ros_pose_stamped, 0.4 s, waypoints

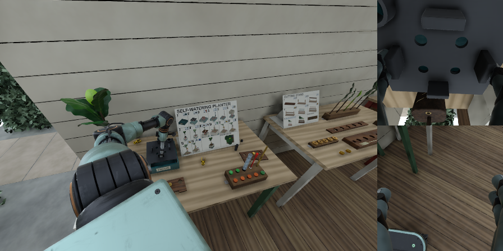R 306 -245 955, 78 7 -63, 17 -98 11, 126, tips 0 -75 146, 12 74 147, -12 74 147. L 313 668 931, -22 10 -97, -40 -92 0, 122, tips 0 70 146, 12 -69 147, -12 -69 147. Base. Head 53 39. Camera 102 70 1608, 46 62 -63, 80 -59 0
right_pose: {position: {x: 0.3055, y: -0.2445, z: 0.9549}, orientation: {x: 0.896, y: 0.100, z: 0.432, w: 0.011}}
right_gripper: {position: 0.1261}
right_thumb: {thumb_x: 0.0000, thumb_y: -0.0749, thumb_z: 0.1456}
right_index: {index_x: 0.0115, index_y: 0.0737, index_z: 0.1467}
right_middle: {middle_x: -0.0115, middle_y: 0.0737, middle_z: 0.1467}
left_pose: {position: {x: 0.3130, y: 0.6678, z: 0.9313}, orientation: {x: -0.972, y: 0.202, z: 0.119, w: 0.026}}
left_gripper: {position: 0.1220}
left_thumb: {thumb_x: 0.0000, thumb_y: 0.0697, thumb_z: 0.1461}
left_index: {index_x: 0.0115, index_y: -0.0695, index_z: 0.1469}
left_middle: {middle_x: -0.0115, middle_y: -0.0694, middle_z: 0.1470}
base: {forward: 0.0000, left: 0.0000, turn_left: 0.000}
head: {pan: 0.934, tilt: 0.679}

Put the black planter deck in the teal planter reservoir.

right_pose: {position: {x: 0.3054, y: -0.2448, z: 0.9549}, orientation: {x: 0.896, y: 0.100, z: 0.432, w: 0.010}}
right_index: {index_x: 0.0115, index_y: 0.0736, index_z: 0.1468}
right_middle: {middle_x: -0.0115, middle_y: 0.0736, middle_z: 0.1468}
left_pose: {position: {x: 0.3144, y: 0.6728, z: 0.9017}, orientation: {x: -0.972, y: 0.200, z: 0.120, w: 0.029}}
left_gripper: {position: 0.1071}
left_thumb: {thumb_x: 0.0000, thumb_y: 0.0435, thumb_z: 0.1504}
left_index: {index_x: 0.0115, index_y: -0.0490, index_z: 0.1511}
left_middle: {middle_x: -0.0115, middle_y: -0.0479, middle_z: 0.1512}
